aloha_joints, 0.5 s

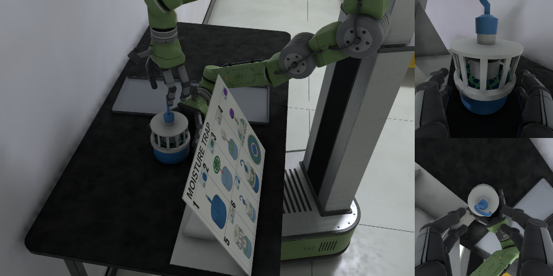R joints -42 39 58 2 42 -122 148, 509 191 217, 0 0 -100, 44 -90 0, 64, tips 18 -40 147, 18 40 147, -18 40 146, -18 -41 146. L joints -38 -14 52 26 69 104 -6, 502 181 42, 58 79 -21, 81 -59 1, 126, tips 18 73 147, 18 -73 147, -18 -71 147, -18 72 147. Torso joints 690. Base. Camera 521 1006 823, -10 -72 -69, -99 13 1
[-0.664, -0.243, 0.903, 0.454, 1.198, 1.821, -0.111, 1.00, 0.018, 0.073, 0.147, 0.018, -0.073, 0.147, -0.018, -0.071, 0.147, -0.018, 0.072, 0.147, -0.739, 0.678, 1.008, 0.036, 0.728, -2.129, 2.590, 0.51, 0.018, -0.040, 0.147, 0.018, 0.040, 0.147, -0.018, 0.040, 0.146, -0.018, -0.041, 0.146, 0.690, 0.000, 0.000, 0.000]

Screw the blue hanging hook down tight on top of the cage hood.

[-0.839, -0.221, 0.929, 0.415, 1.153, 2.057, -0.205, 1.00, 0.018, 0.074, 0.146, 0.018, -0.073, 0.147, -0.018, -0.073, 0.147, -0.018, 0.074, 0.147, -0.740, 0.460, 1.317, 0.020, 0.812, -2.263, 2.672, 0.51, 0.019, -0.039, 0.147, 0.018, 0.040, 0.146, -0.018, 0.039, 0.147, -0.018, -0.040, 0.146, 0.690, 0.000, 0.000, 0.000]
